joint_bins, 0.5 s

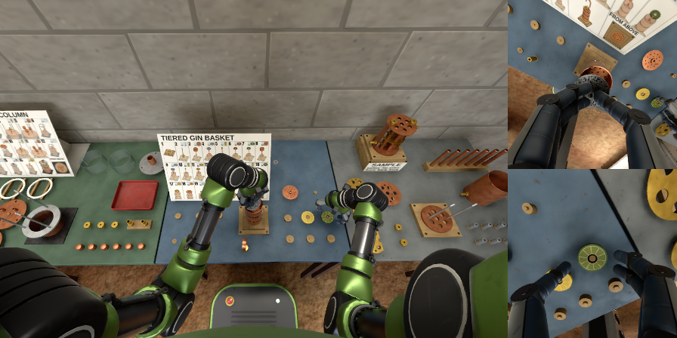R joints 24 -6 100 39 -89 97, 429 -300 47, -1 -1 -100, -49 -87 2, 61, tips 0 -40 146, 12 38 147, -12 38 146. L joints -27 0 123 23 -90 149, 415 3 217, -1 2 -100, 43 -90 -2, 3, tips 0 11 145, 12 -9 147, -12 -10 147. Torso joints 741. Base. Head 0 58. Camera 102 -1 912, 53 0 -85, 0 -100 0

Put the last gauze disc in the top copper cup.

128 128 128 128 128 128 122 128 128 128 128 128 128 128 128 128 127 127 121 128 135 126 0 128 128 128 128 128 128 128 128 128 128 128 128 128 128 128
